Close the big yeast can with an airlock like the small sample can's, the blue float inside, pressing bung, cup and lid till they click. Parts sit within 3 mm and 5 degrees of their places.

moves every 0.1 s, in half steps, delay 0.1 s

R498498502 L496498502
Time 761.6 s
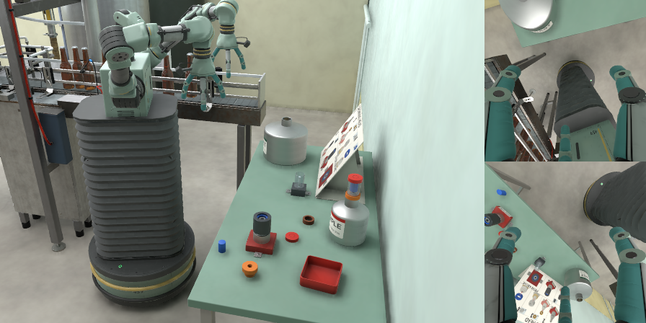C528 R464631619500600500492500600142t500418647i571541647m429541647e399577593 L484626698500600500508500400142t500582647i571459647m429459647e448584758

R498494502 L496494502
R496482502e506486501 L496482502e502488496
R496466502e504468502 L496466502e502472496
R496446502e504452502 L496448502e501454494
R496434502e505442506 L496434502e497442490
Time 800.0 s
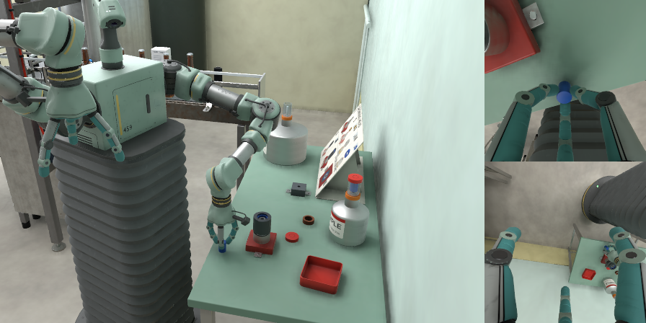C528 R415601448500600500554500584142t500418647i571541647m429541647e346547466 L483722533500600500495500400021t500517647i517490647m484491647e517633586

L500496502i488506494
L501480506m510506495
L504462516
L512442537
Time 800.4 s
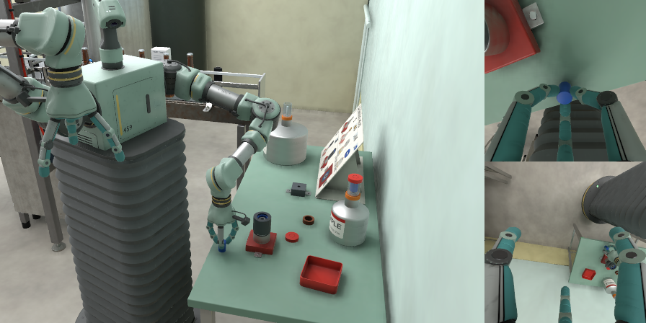C528 R415601447500600500554500584142t500418647i571541647m429541647e346547466 L483721533500600500495500400020t500517646i516491646m485491646e518631587

L523432562
L534434591
L542440612
L546446626
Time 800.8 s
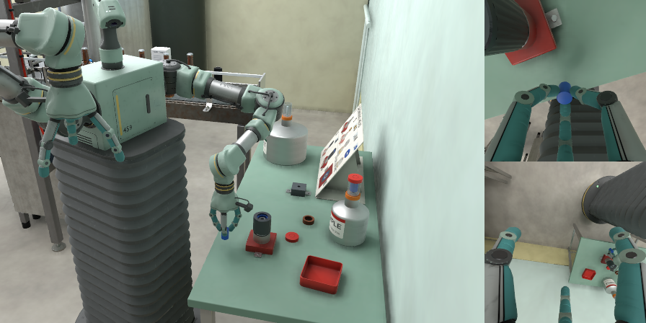C528 R415601447500600500554500584142t500418647i571541647m429541647e346547466 L487711542501600500495500400020t500517646i516491646m485491646e523623599

L546448632
L546448632
L546448632
L548448632
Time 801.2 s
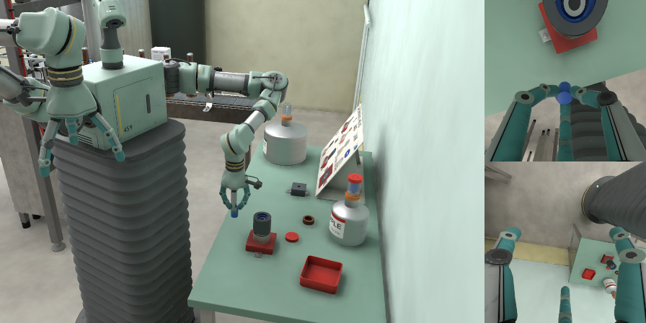C528 R415601448500600500554500584142t500418647i571541647m429541647e346547466 L495703563500600500495500400020t500517646i516491646m485491646e525615623

L548448632
L548450632
L546450632e445460659
L546450630e432470656
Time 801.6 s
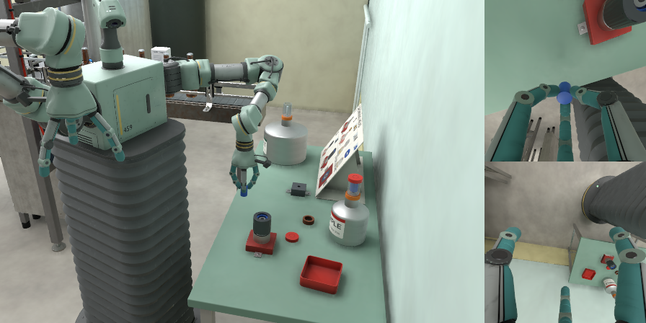C528 R415601448500600500554500584142t500418647i571541647m429541647e346547466 L502696581500600500495500400020t500517646i516491646m485491646e521609643

L546448630e418486656
L546448630e407504647
L546448632e400510633
L548450630
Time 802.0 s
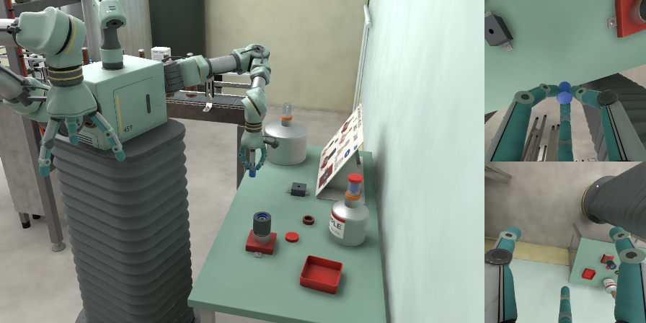C528 R415601448500600500554500584142t500418647i571541647m429541647e347547466 L511687604500600500495500400020t500517646i516491646m485491646e505607674

L546450630
L546450630
L546450630
L546450630
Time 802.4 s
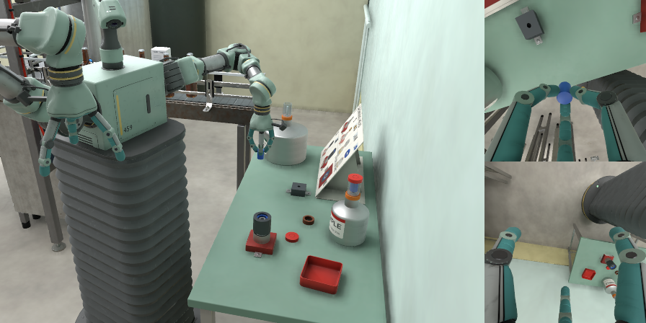C528 R415601448500600500554500584142t500418647i571541647m429541647e347547466 L519679625500600500495500400020t500517646i516491646m485491646e488612690

L546448630
L546448630
L546448630
L546448630
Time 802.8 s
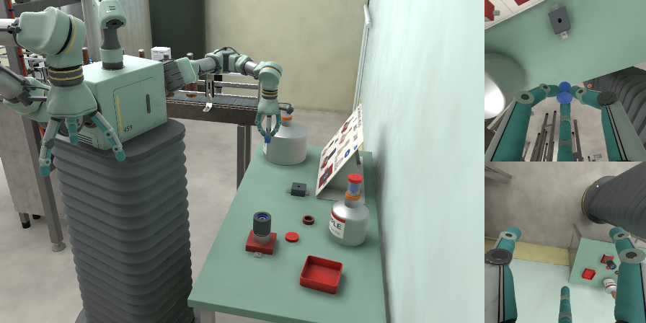C528 R415601448500600500554500584142t500418647i571541647m429541647e347547466 L527672645500600499495499400020t500517646i516491646m485491646e477617697

L546448630e473504513
L546448630
L546448630
L546448630
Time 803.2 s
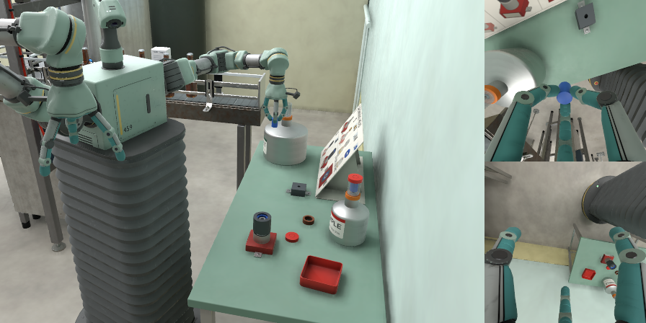C528 R415601448500600500554500584142t500418647i571541647m429541647e347547466 L534665664500600499495499400020t500517646i516491646m485491646e474617699

L546448628
L546448628
L546450628
L543458620
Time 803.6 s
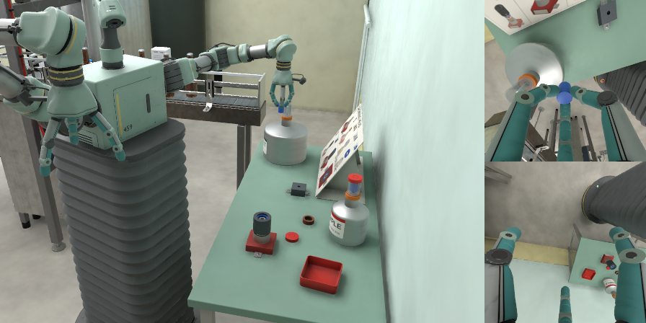C528 R415601448500600500554500584142t500418647i571541647m429541647e347547466 L542657684500600499495499400020t500517646i516491646m485491646e475614699

L540468606
L529480583
L521488560
L510494535
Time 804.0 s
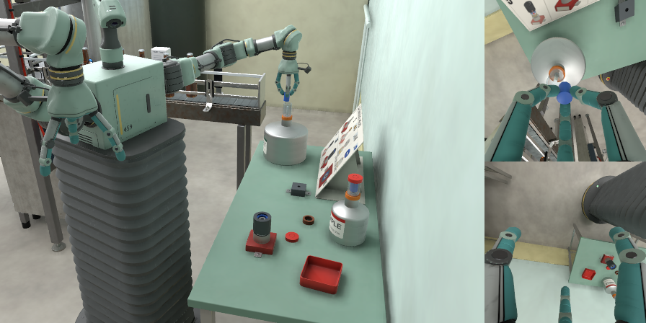C528 R415601448500600500554500584142t500418647i571541647m429541647e347547466 L549652704500600499495499400020t500517646i516491646m485491646e482609695

hold
hold
hold
hold
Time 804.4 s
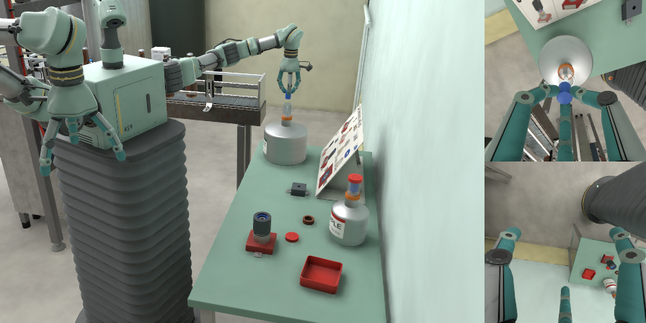C528 R415601448500600500554500584142t500418647i571541647m429541647e347547466 L550651707500600500495500400020t500517646i516491646m485491646e483609694

hold
hold
L498496496
L496494496
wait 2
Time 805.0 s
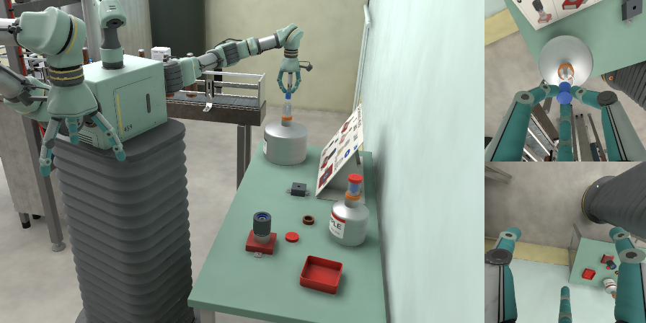C528 R415601448500600500554500584142t500418647i571541647m429541647e347547466 L550651706500600500495500400020t500517646i516491646m485491646e483609694

Lm509506496
hold
hold
L498506496
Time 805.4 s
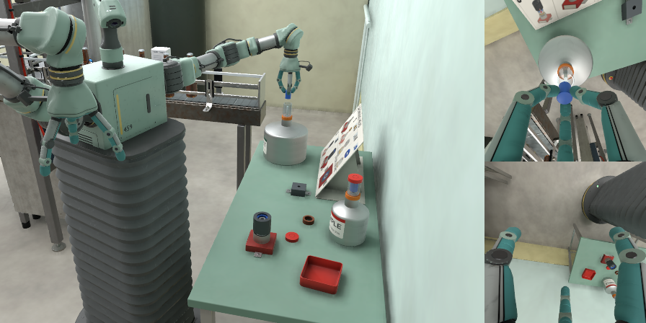C528 R415601448500600500554500584142t500418647i571541647m429541647e347547466 L550651706500600500495500400020t500517646i516491646m484491646e483609694

L497516494498500498500
L497524494
L498528496
L498530498
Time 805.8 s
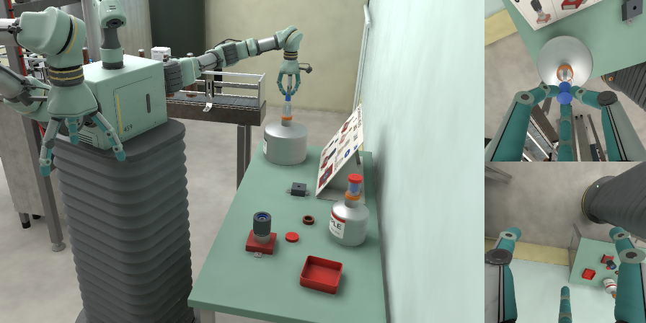C528 R415601448500600500554500584142t500418647i571541647m429541647e347547466 L550655706501600499495499400020t500517646i516491646m484491646e482610695

L498532498
L496534498
L496532498
L496524500
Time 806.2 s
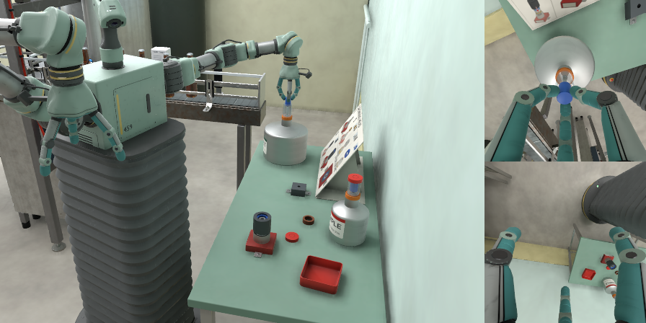C528 R415601448500600500554500584142t500418647i571541647m429541647e347547466 L550660706501600499495499400020t500517646i516491646m484491646e481610695

hold
hold
hold
hold
Lt500495498i495504498m505503498
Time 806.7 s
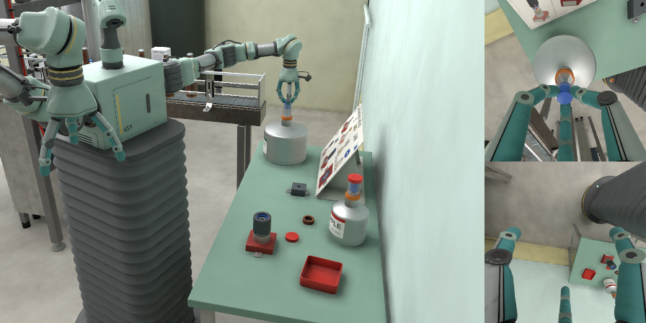C528 R415601448500600500554500584142t500418647i571541647m429541647e347547466 L550662706501600499495499400020t500517646i516491646m484491646e481611695

Lt500499500i499500500m500500501
Lt500502500i501499500m499499500
Lt500503500i502498500m497499500
Lt500504500i503498500m496498500
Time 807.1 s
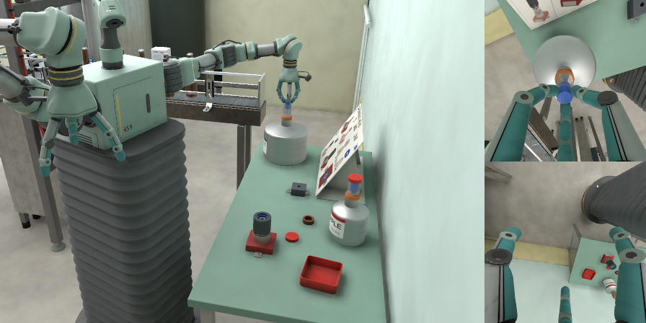C528 R415601448500600500554500584142t500418647i571541647m429541647e347547466 L550662706501600499495499400022t500519647i517490647m484491646e481611695

Lt500508500i507496500m492495500
Lt500508500i508496500m489493501
Li506497500m489493501
Lt500503500i503499500m496497500
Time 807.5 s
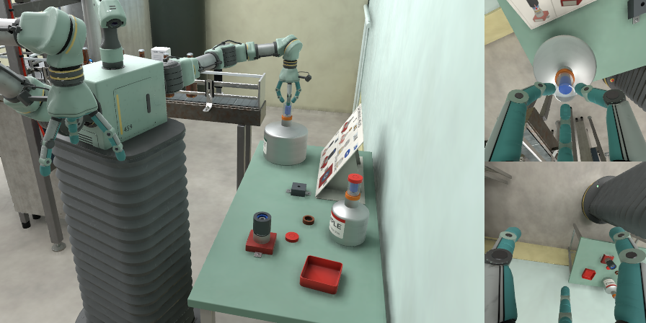C528 R415601448500600500554500584142t500418647i571541647m429541647e347547466 L550663706501600499495499400041t500528647i524486646m474485647e481611695

Lm501500500
hold
hold
L498488498
L498482500
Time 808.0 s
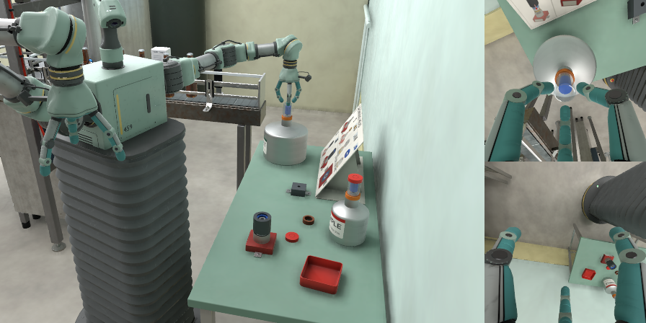C528 R415601448500600500554500584142t500418647i571541647m429541647e347547466 L550662706501600499495499400042t500529647i525486647m475485647e481611695

L499482512
L501486528
L500496540
L502506542
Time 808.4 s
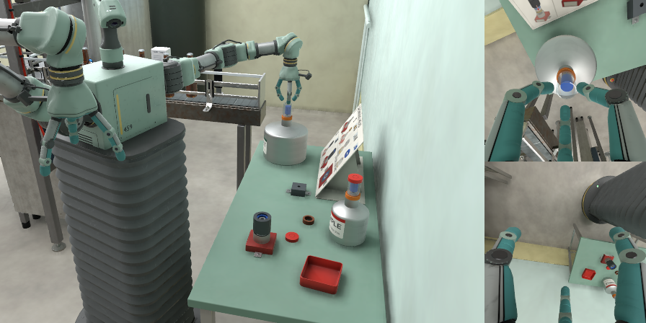C528 R415601448500600500554500584142t500418647i571541647m429541647e347547466 L551660708501600499495499400042t500529647i525486647m475485647e482610695

L501520532
L500530516
L497526506
L496516502
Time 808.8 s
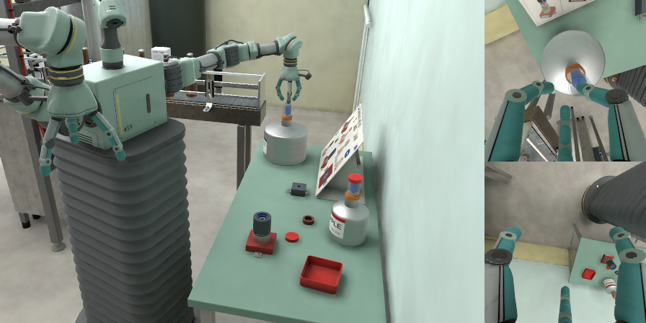C528 R415601448500600500554500584142t500418647i571541647m429541647e347547466 L551663713500600499495499400042t500529647i525486647m475485647e484610694

L490504505
L487500511
hold
hold
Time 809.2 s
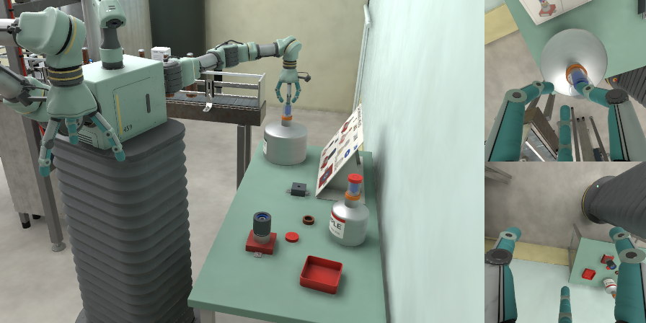C528 R415601448500600500554500584142t500418647i571541647m429541647e347547466 L551665714501600499495499400042t500529647i525486647m475485647e483610694

L494494505
L496490500
L502488496t500501500
L505490489
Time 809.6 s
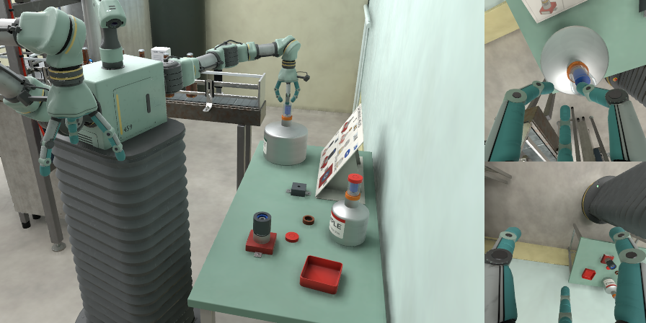C528 R415601448500600500554500584142t500418647i571541647m429541647e347547466 L550665715501600499495499400042t500529647i525486647m475485647e482610694

L505498489
L501506492
Lt500499500
L498504500
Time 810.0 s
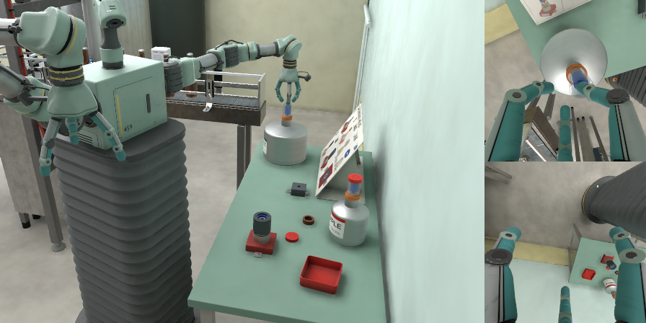C528 R415601448500600500554500584142t500418647i571541647m429541647e347547466 L551665713501600499495499400043t500530647i525486647m475485647e483610694

L492500505
L489500511
L489500511
hold
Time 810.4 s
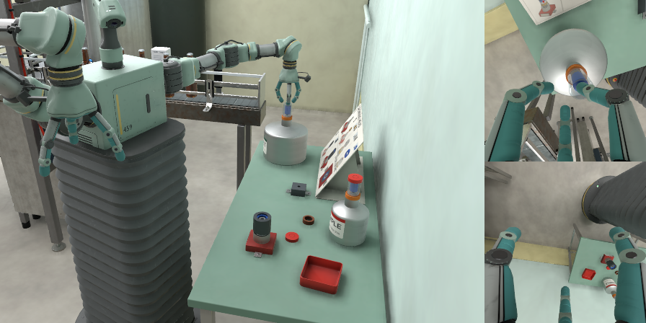C528 R415601448500600500554500584142t500418647i571541647m429541647e347547466 L551665714501600499495499400042t500529646i525486647m475485647e483610694

L494494505t500501500
L496490502
L502488496
L505490489
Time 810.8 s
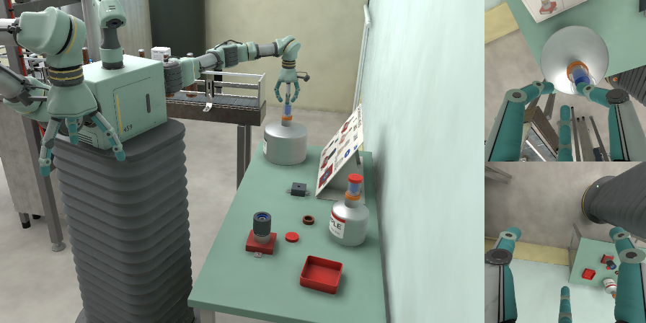C528 R415601448500600500554500584142t500418647i571541647m429541647e347547466 L550665715501600499495499400042t500529646i525486647m475485647e482610694

L505498489
L501506492
hold
hold
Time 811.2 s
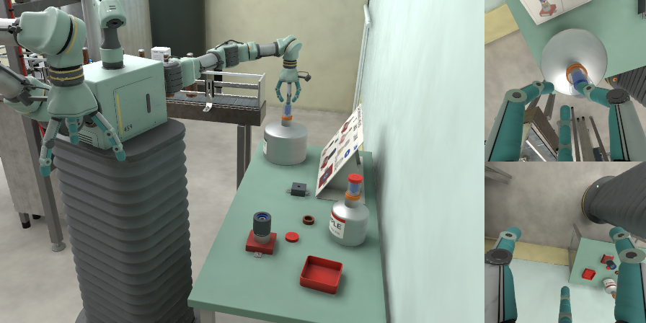C528 R415601448500600500554500584142t500418647i571541647m429541647e347547466 L551665713501600499495499400043t500529646i525486647m475485647e483610694

L493500507
L489500511t500500501
L489500511
L491498509
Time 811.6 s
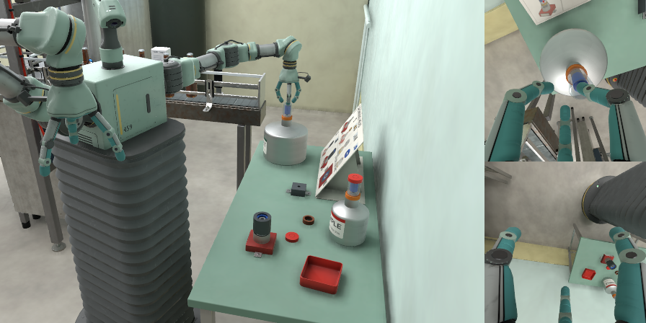C528 R415601448500600500554500584142t500418647i571541647m429541647e347547466 L551665713501600499495499400042t500529646i525486647m475485647e483610694

L494492505
L496484502
L498472500
L497462494
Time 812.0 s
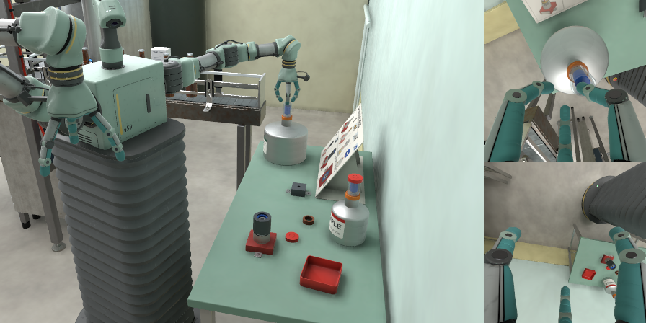C528 R415601448500600500554500584142t500418647i571541647m429541647e347547466 L550664715501600499495499400042t500529647i525486647m475485647e482610694

L498464466e496504502
L498474440e491508507
L498486442
L498492462
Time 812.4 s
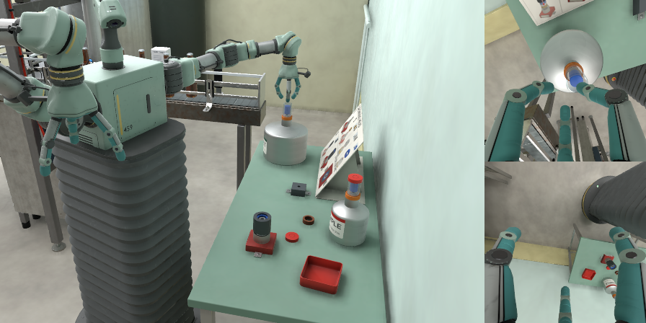C528 R415601448500600500554500584142t500418647i571541647m429541647e347548466 L550660711501600499495499400042t500529647i525486647m475485647e482610695

hold
hold
hold
hold
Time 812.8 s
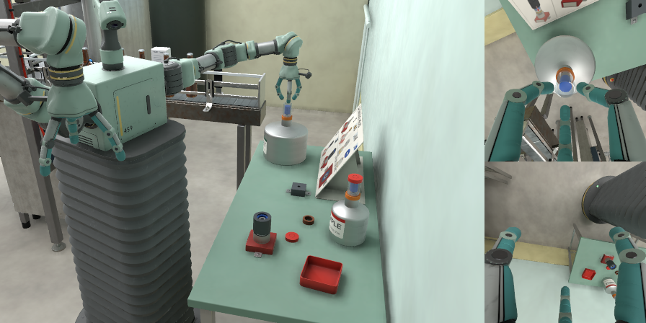C528 R415601448500600500554500584142t500418647i571541647m429541647e347548466 L550659706501600499495499400042t500529647i525486647m475485647e481611695

L495476474t500508500i507496500m493496500
L494464446t500511500i509494500m491495500
L494478408i508495500
L492508384
